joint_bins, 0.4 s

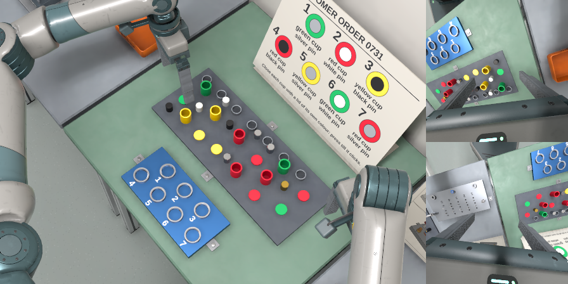R joints 103 -6 -83 56 -83 101 -117, 663 120 215, 0 0 -100, 0 100 0, 128. L joints 66 87 -57 90 99 -95 12, 476 638 100, 5 -19 -98, -14 97 -19, 128. Torso joints 622. Camera 323 -109 1267, 14 43 -89, 96 -30 1

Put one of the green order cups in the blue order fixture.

129 128 127 128 129 128 128 255 186 113 67 116 119 124 121 255 127
